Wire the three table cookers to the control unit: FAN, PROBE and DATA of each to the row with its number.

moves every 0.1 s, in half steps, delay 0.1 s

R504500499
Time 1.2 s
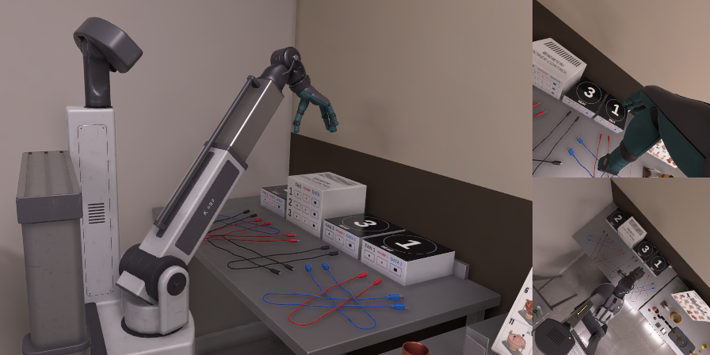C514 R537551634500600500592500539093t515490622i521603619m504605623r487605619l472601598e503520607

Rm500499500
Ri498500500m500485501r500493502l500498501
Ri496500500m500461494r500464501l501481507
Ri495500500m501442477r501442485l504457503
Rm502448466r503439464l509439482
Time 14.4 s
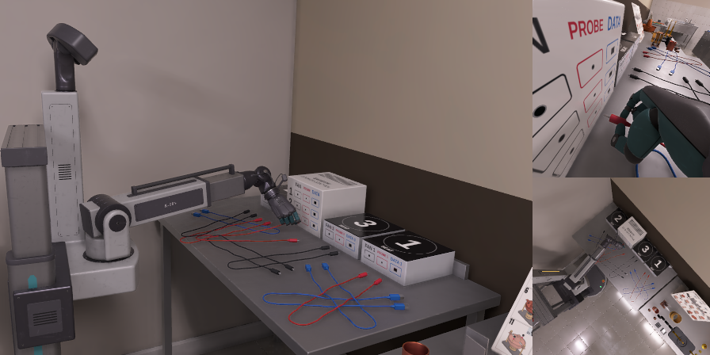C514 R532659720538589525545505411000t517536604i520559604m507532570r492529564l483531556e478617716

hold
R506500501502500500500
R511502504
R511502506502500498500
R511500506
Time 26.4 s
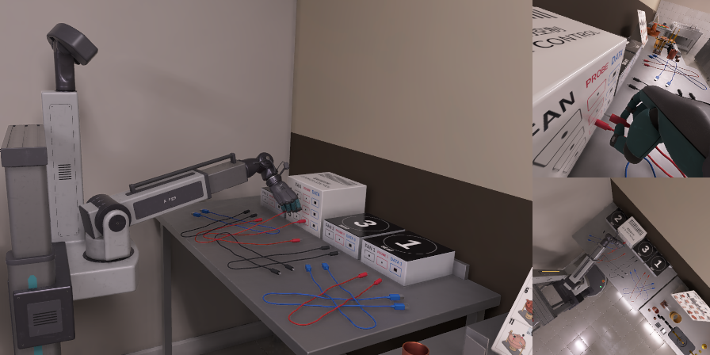C514 R533647720531592524550506413000t518536604i519559604m507533570r492528564l483531557e481605716

R511500504
R509500502
R507500503
R507500503
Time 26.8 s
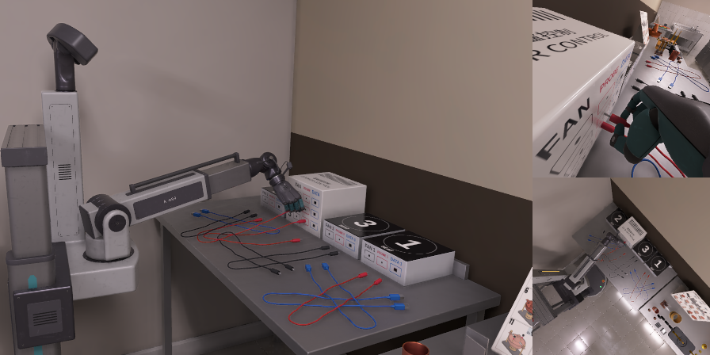C514 R535647722531592523550505414000t518536604i519559604m507533570r492529564l483531557e484605718

R507500503
hold
R504500501t500508495
Rt500509494i502490495
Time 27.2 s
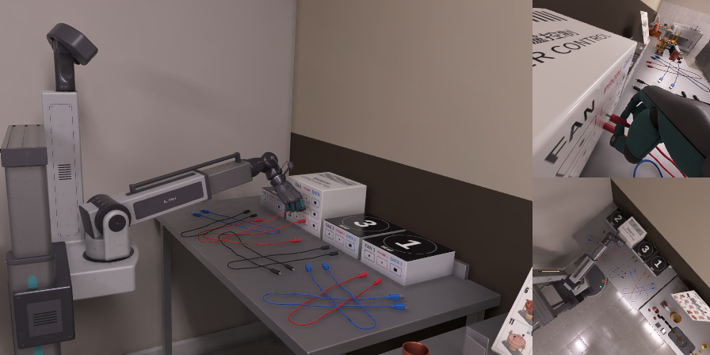C514 R536647722531592523550505414000t519536604i519559604m507533570r492528564l483531557e485605719

Rt500511493i502489493
Rt501515490i503485490
R504500501t502520486i504481486
R507500503t503521485i505480485
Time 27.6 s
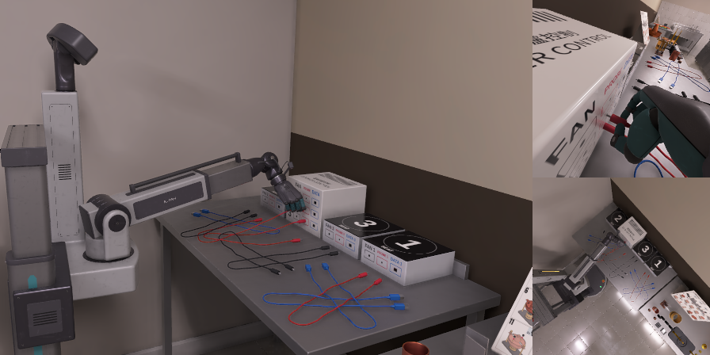C514 R536647722531592524550505414000t518536604i519558603m507533570r492529564l483531557e485605719

R509500504t503522485i505480485
R511502506
R512502508
R512502508
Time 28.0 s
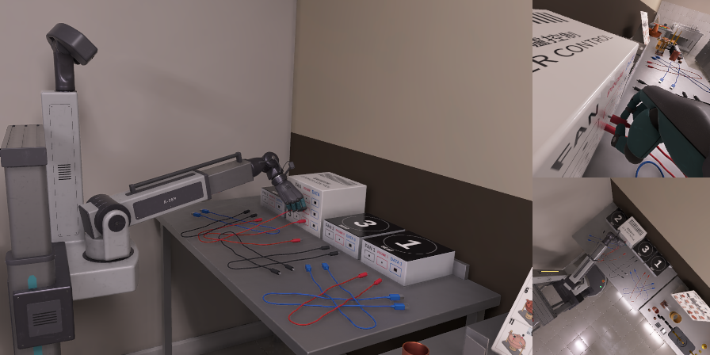C514 R537646723531592523550505414000t517536604i519558603m507533570r492529564l483531557e486605719

R512502510
R515504511
R515504511
R517504511
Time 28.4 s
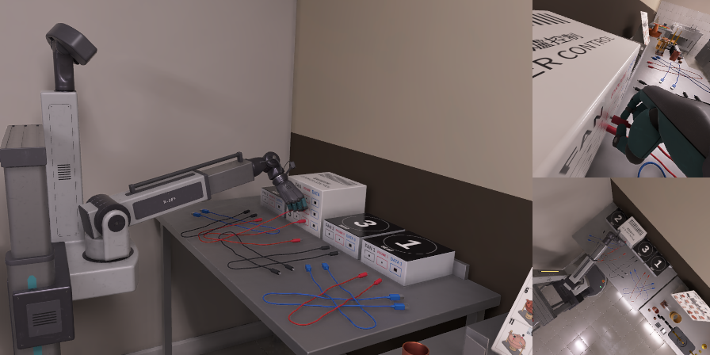C514 R538646723531592523550505413000t515537604i519558603m507533570r492529564l483531557e487605720

hold
hold
hold
hold
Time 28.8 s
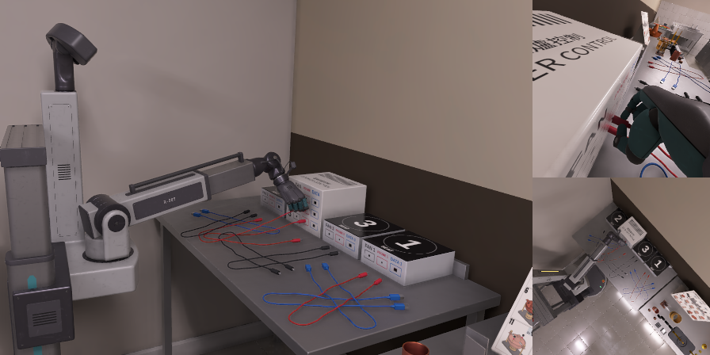C514 R539647724531592524550505413000t514537604i519558603m507533570r492529564l483531557e488605720

R508502509
hold
R510502510
R513500512
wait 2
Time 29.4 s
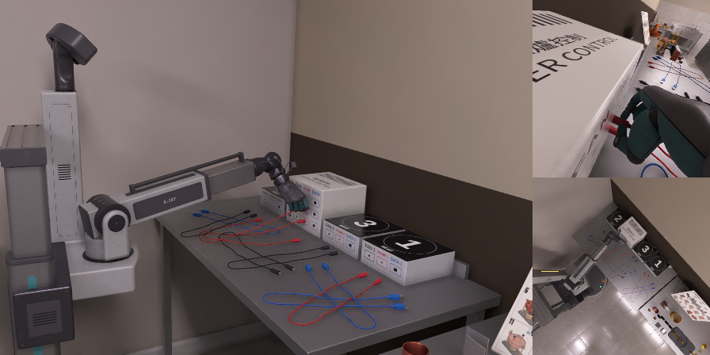C514 R539647724531592524550505413000t514537604i519558603m507533570r492528564l483531557e488605720

R506500507
R501500504t505516490i504484489
R501498504t501506497i501494497r500500499l501500500
R501498504t499500500i500501500r500500501l501500500
Rt500499499r499500500l500500501
